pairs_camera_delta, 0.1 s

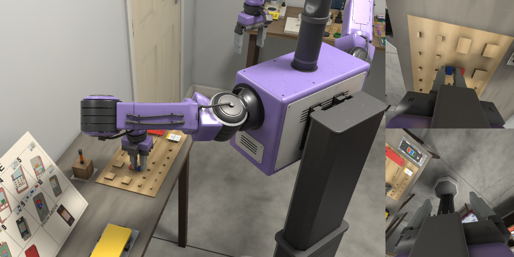R 199 -289 1386, -2 80 61, 82 -33 47, 94. L -186 127 1363, -3 79 61, -95 -21 23, 23. Base. Camera 962, 3 -80 -61

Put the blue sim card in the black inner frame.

R: position x=+0 y=+0 z=+0 | L: position x=+1 y=+4 z=+3 rotation rx=+0.2 ry=+0.0 rz=+0.0 | base forward=+0 left=+0 turn_left=+0.0
